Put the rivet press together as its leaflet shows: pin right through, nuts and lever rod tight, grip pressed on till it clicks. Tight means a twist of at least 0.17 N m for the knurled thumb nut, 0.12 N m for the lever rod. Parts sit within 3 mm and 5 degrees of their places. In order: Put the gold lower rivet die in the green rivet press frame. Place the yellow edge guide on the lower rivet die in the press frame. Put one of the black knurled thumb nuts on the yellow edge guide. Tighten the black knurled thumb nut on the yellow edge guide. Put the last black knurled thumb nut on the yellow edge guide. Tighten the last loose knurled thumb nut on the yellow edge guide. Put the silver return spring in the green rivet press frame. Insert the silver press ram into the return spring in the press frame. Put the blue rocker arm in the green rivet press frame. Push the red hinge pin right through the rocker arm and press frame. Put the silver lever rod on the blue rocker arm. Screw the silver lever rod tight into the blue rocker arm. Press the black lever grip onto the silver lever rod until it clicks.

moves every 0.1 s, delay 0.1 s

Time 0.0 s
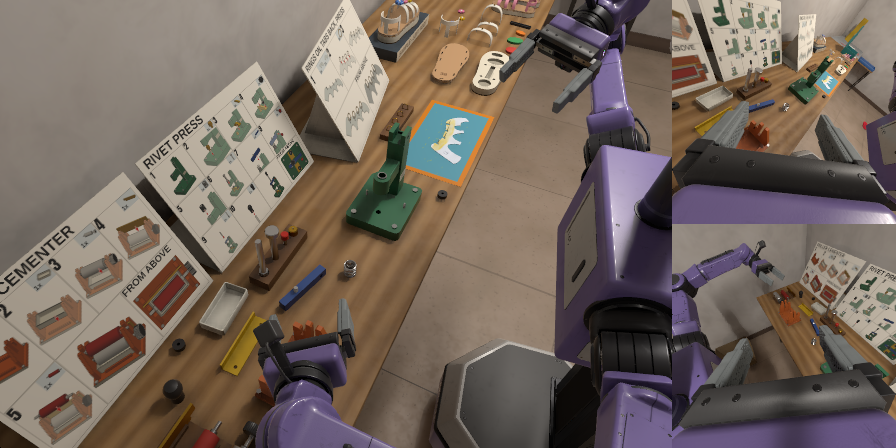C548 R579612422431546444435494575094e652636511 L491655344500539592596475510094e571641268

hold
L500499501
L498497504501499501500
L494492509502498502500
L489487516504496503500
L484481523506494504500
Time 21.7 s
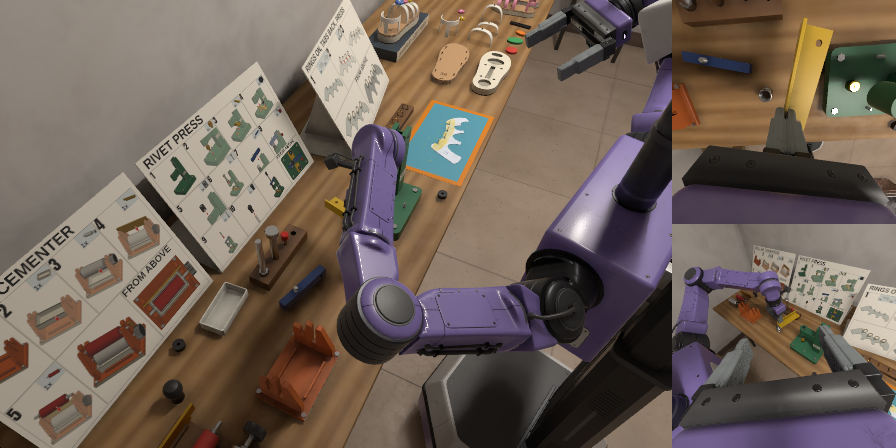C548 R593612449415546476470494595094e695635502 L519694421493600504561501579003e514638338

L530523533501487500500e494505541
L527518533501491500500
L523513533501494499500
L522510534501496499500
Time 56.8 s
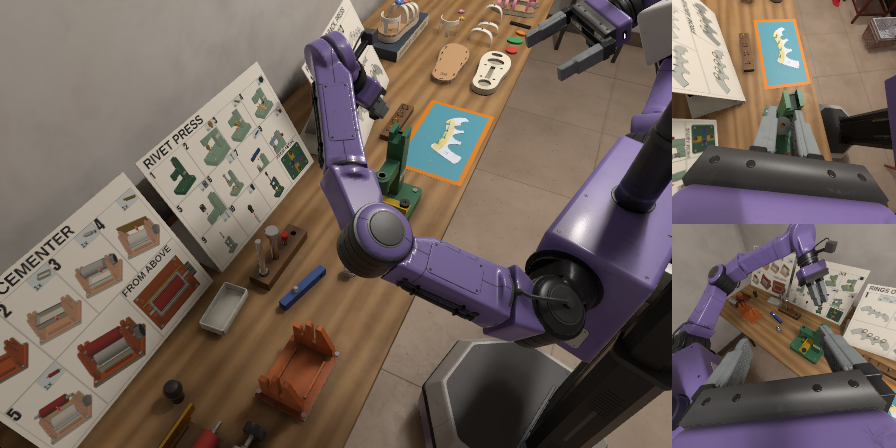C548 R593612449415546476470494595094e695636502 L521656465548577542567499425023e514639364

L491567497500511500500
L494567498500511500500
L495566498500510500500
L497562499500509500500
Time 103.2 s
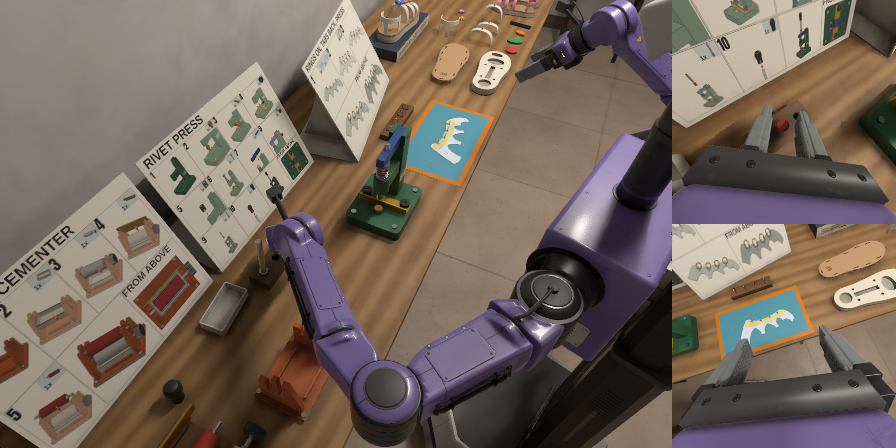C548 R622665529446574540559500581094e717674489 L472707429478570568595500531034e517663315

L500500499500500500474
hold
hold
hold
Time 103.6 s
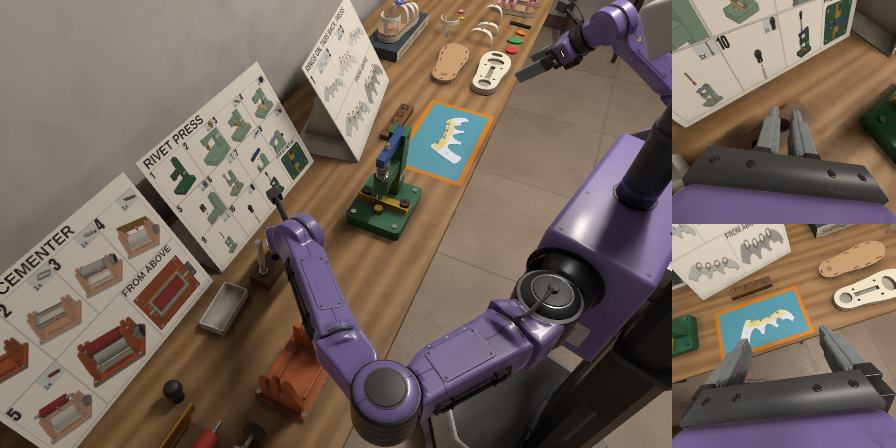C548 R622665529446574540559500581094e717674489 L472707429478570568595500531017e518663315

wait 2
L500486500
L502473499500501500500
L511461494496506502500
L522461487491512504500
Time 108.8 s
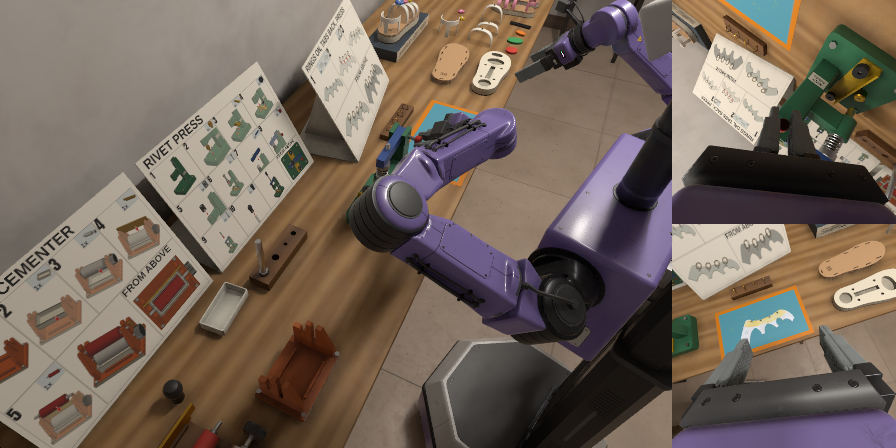C548 R622665529446574540559500581094e718673489 L548674467454561564460550423017e520628369

L494500503
L494500503e498505500
L494500503e497505500
L495500502
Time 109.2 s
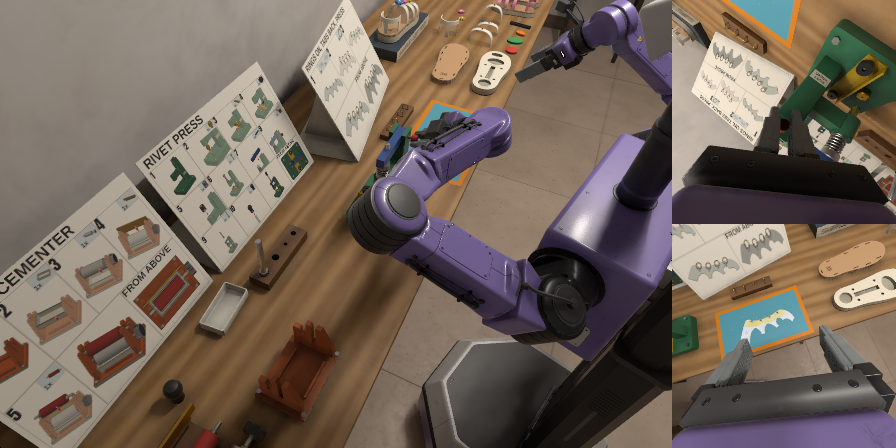C548 R622665529446574540559500581094e718673489 L547674468454561564460550423017e519629369

L495500502
L496500502
L497500501
hold
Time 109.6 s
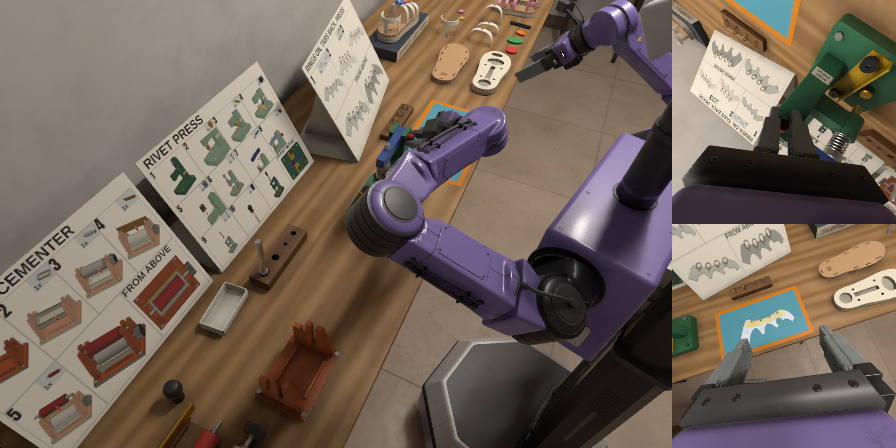C548 R622665529446574540559500581094e718673488 L545674469454561564460550423017e518629368

hold
hold
L498500501500499500515
L498500501500499500512
L499500500
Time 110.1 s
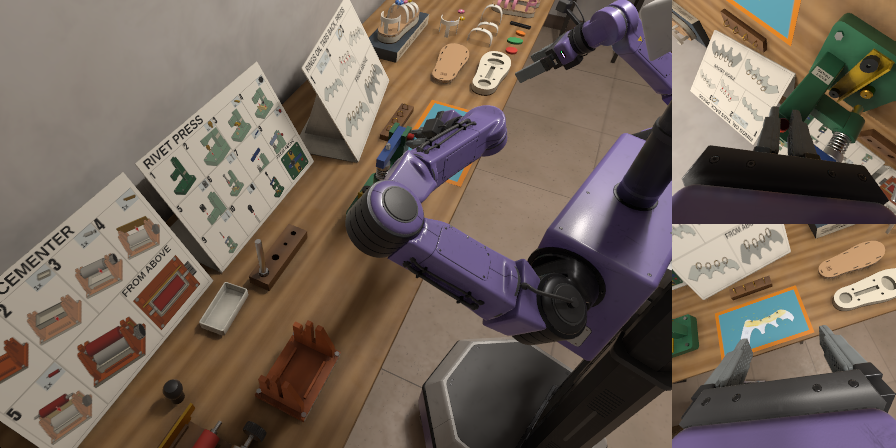C548 R622665529446574540559500581094e718673488 L545674469454561564461550423031e518629369

L499500500500500500500
L502496495
L508489487
L514478479500499500500
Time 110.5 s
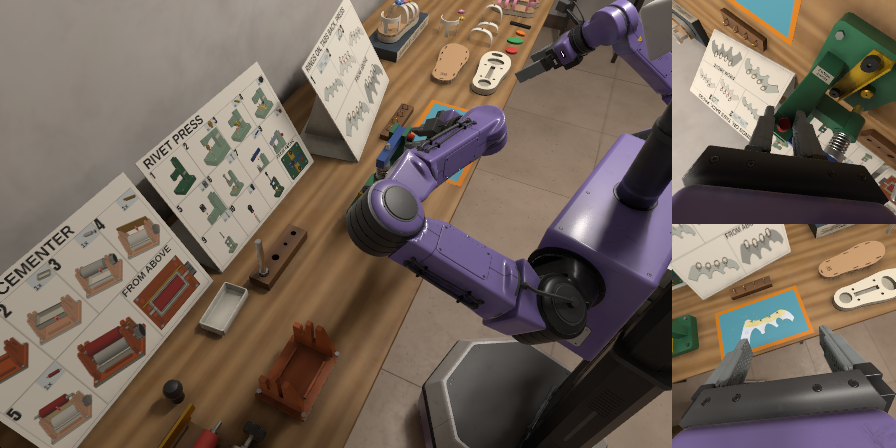C548 R622665529446574540559500581094e718673488 L545673468454561564461550423029e519629367

L518470473500498500500
L509470471499490498500
L493478472498479495500
L478487474498469493500
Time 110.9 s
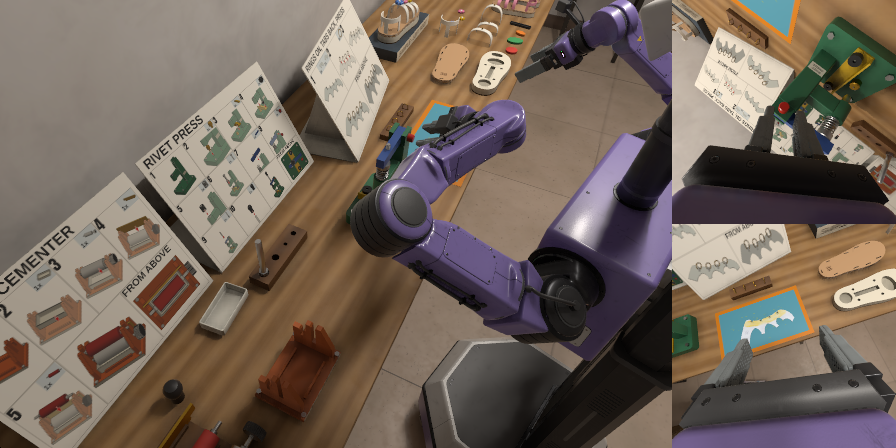C548 R622665529446574540559500581094e718673488 L549664459450562561466551421029e521622363

L471493476498463492500
L469496476497461491504
L469498476497461491500e511489508
L469499477498461491497e509492507
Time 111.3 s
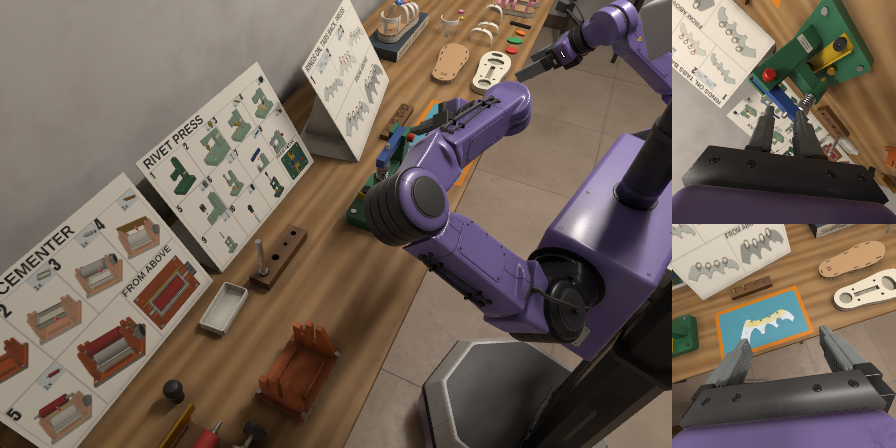C548 R622665529446574540559500581094e718673488 L540662451437569535506550413033e526616364

L470500477498461492500e508494507
L471500478499461492500
L472500478499461492500
L472500478501461492500
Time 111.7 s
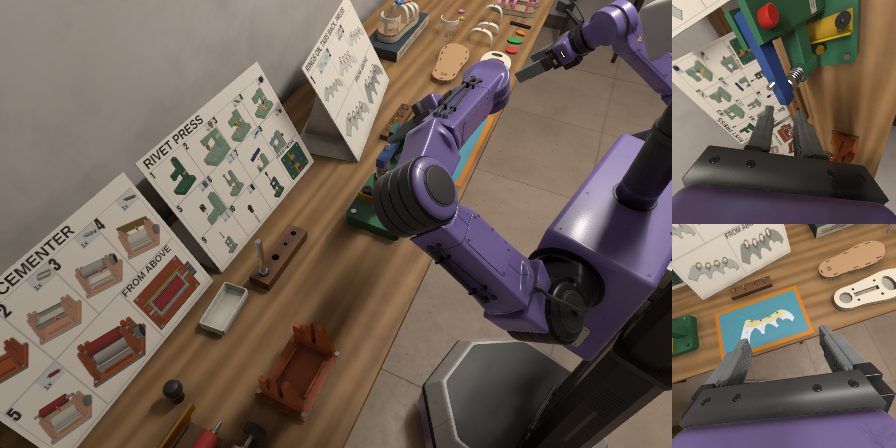C548 R622665529446574540559500581094e718673489 L529662443435576504549545426030e528615366

L472501479502461492500
L473502479503462493500
L474502480503462493500
L474503481504462494500
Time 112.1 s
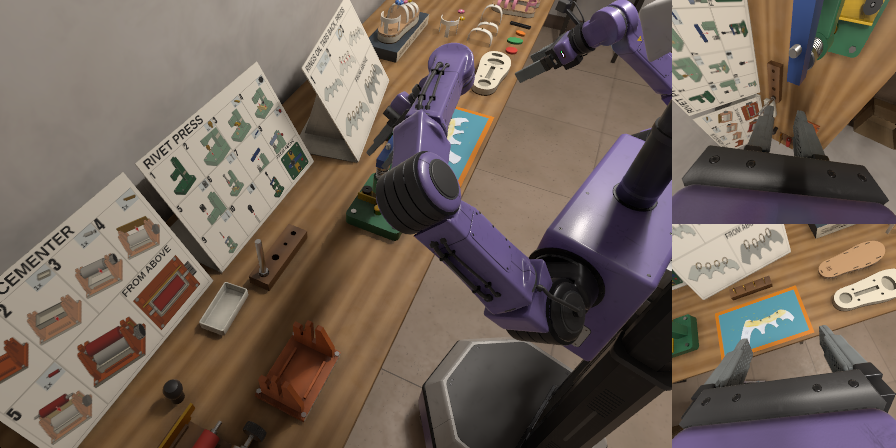C548 R622665529446574540559500581094e718673489 L520662436448582478581540458030e528615366

L474503482505462494500
L475504482506462495500
L475504483507462495500
L475504483508462496500e492507492
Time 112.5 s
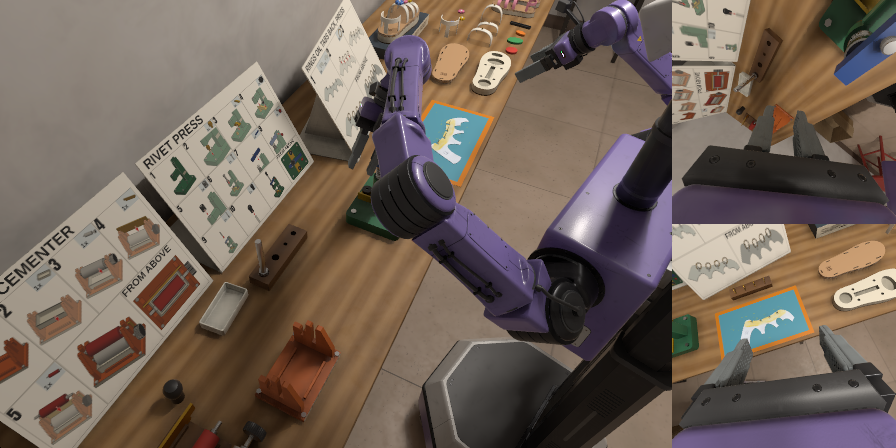C548 R622665529446574540559500581094e718673489 L511663429468587463594535501030e526617365

L475505484508463497500e493505491
L475505485508463498500e492507489
L475505486508463499500e489511489
L474506486508462499500
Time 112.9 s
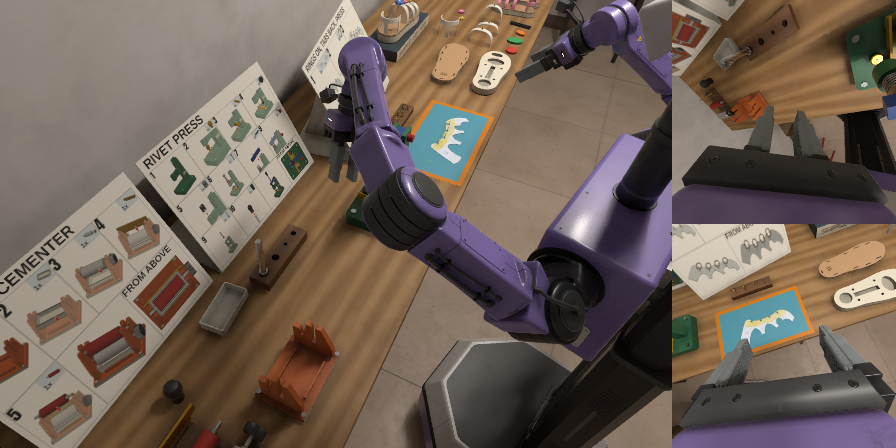C548 R622665529446574540559500581094e718673489 L502665424489592462584529546030e523620362

L473507486508462500500
L473508486508462502500
L473507487508462503500
L473507487507462504500
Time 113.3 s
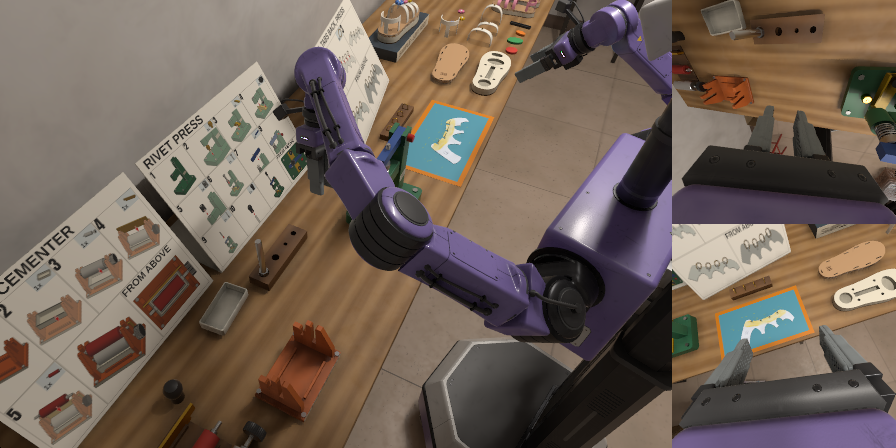C548 R622665529446574540559500581094e718673488 L493667419504595470554523581030e518626357

L472508487507462504500
L471509488506462505500
L471510488506462506500
L471510488505462507500
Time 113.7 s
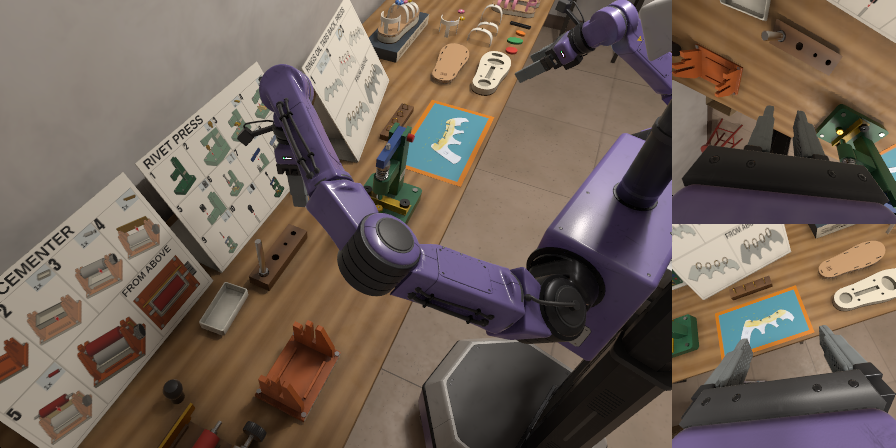C548 R622665529446574540559500581094e718673488 L483670415511598482511517598030e514633351

L471510487505463508500
L471510487505463508500
L470511487505462508500
L470514487505462508500
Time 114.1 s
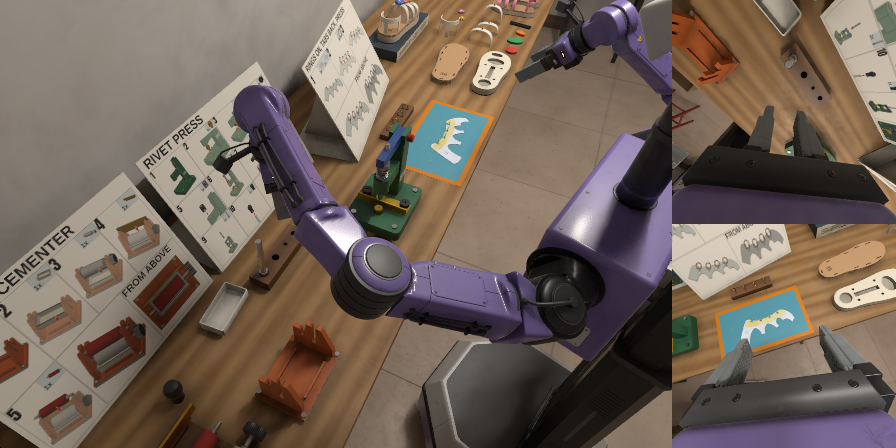C548 R622665529446574540559500581094e718673488 L473673411508599492466510594030e512639345

L470517487505462508500
L475522489504468507500
L483528492503478504500
L492527496501489502500
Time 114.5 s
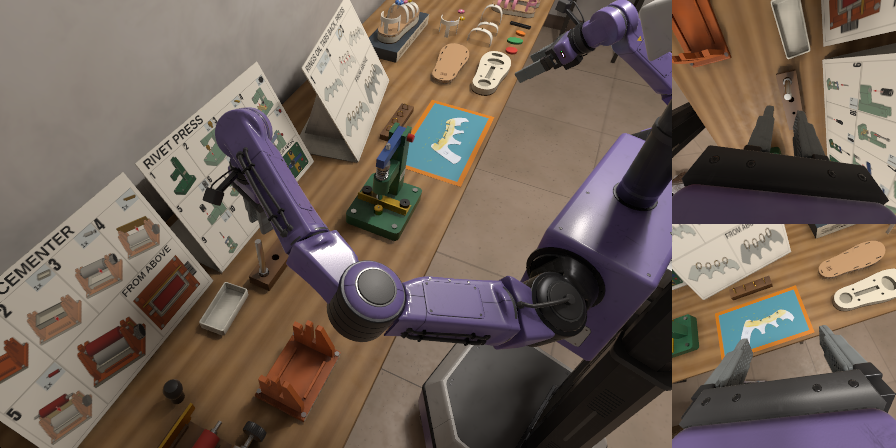C548 R622665529446574540559500581094e718673488 L463680407501600499430501571030e511645341

L497518499
L499507500
hold
hold
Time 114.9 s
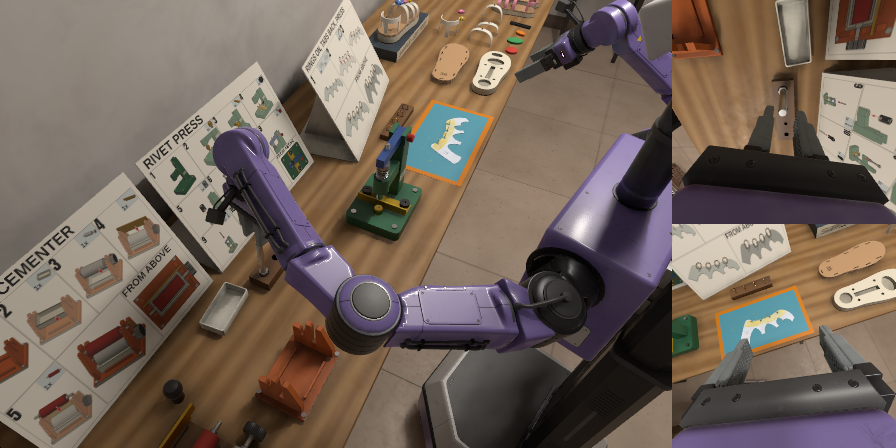C548 R622665529446574540559500581094e718673489 L462686406500600500426500567030e510648340

L501508499
L501517499
L501524499
L500523499
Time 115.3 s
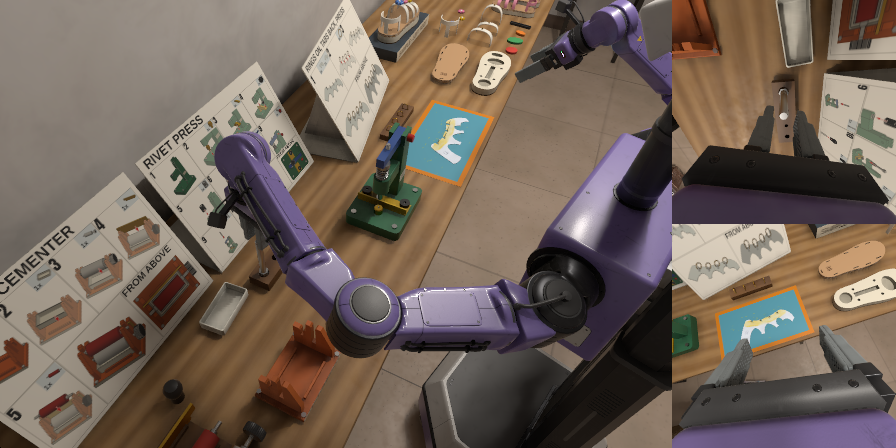C548 R622665529446574540559500581094e718673489 L462690406500600500426500567030e510650339

L501517499
hold
hold
L500500500500500500471
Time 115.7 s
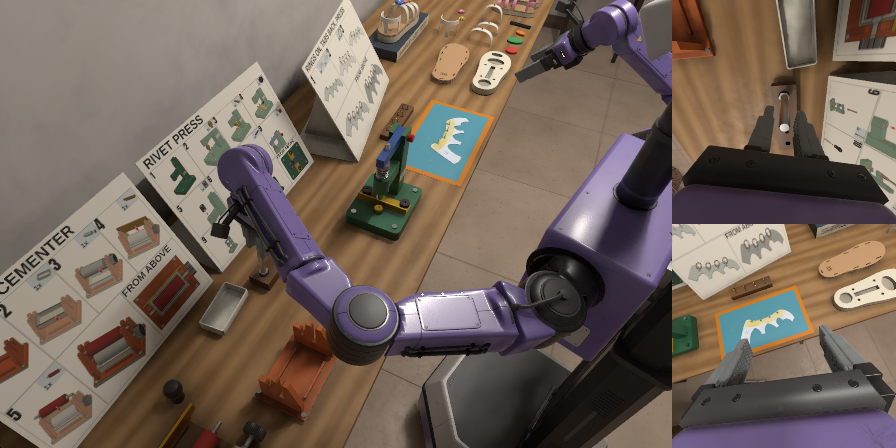C548 R622665529446574540559500581094e718673489 L462694406500600500426500567030e510652338

hold
hold
hold
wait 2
L500486500
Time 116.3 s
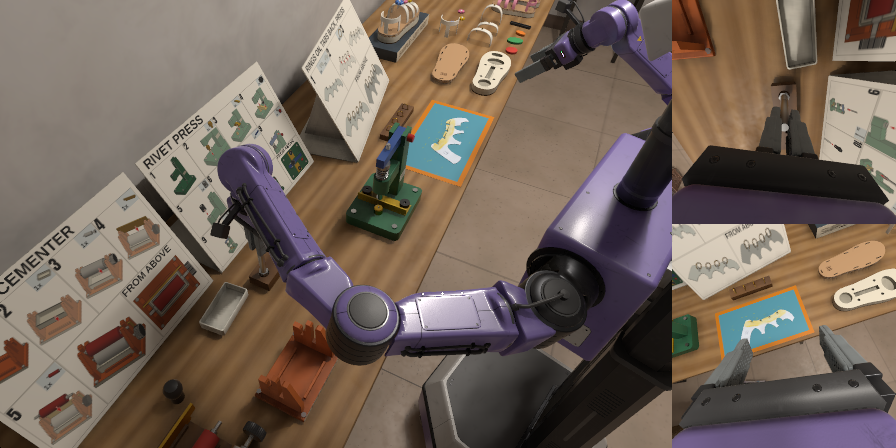C548 R622665529446574540559500581094e718673489 L462694406500600500426500567013e510652338

L501472501
L508457506
L518451513500502501500e502482510
L528450520500503501500
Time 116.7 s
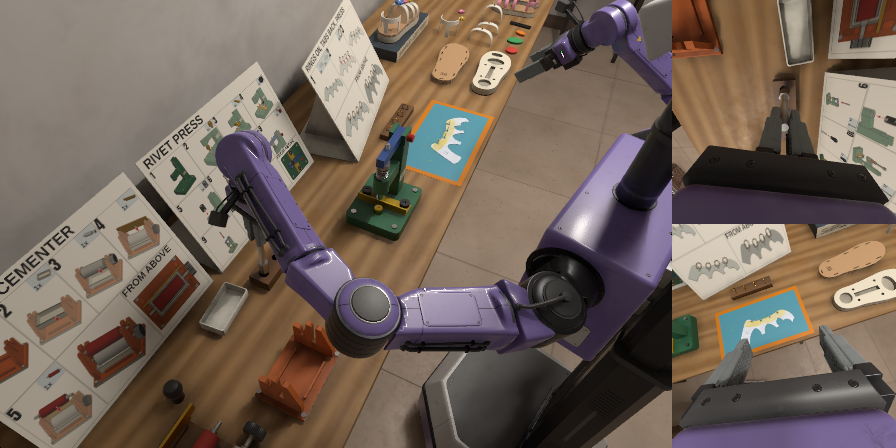C548 R622665529446574540559500581094e718673489 L465683407500600500426500567013e511647340

L534452526500503500500
L539455529500503500500
L541457530500504500500
L543459531500504500500
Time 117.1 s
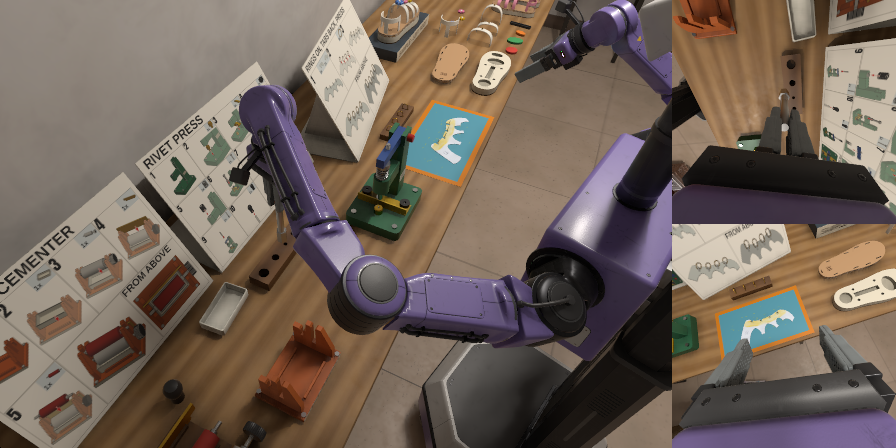C548 R622665529446574540559500581094e718673489 L477667417499600500429499570013e512639345

L543461531500504500500
L544463532500504499500
L544464533501504500500
L545465533501504500500
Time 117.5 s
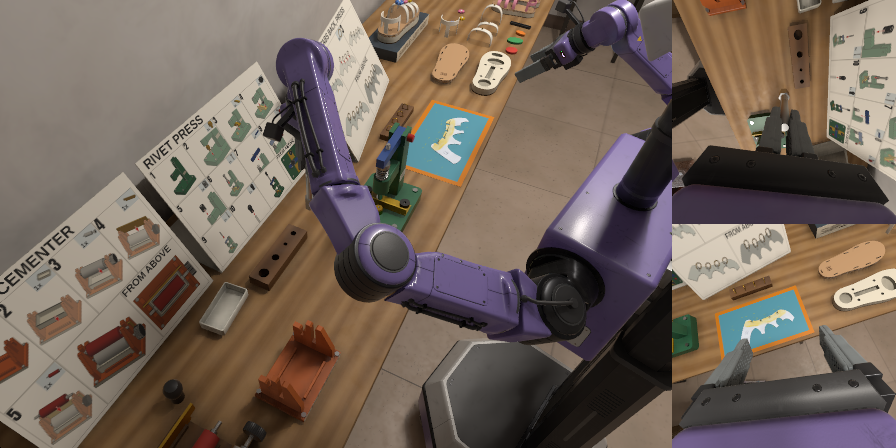C548 R622665529446574540559500581094e718673489 L492654428499600500432500574013e515631354

L546467534500504500500
L547469534500504500500
L548471535500504500500
L548473536501504500500e523478533
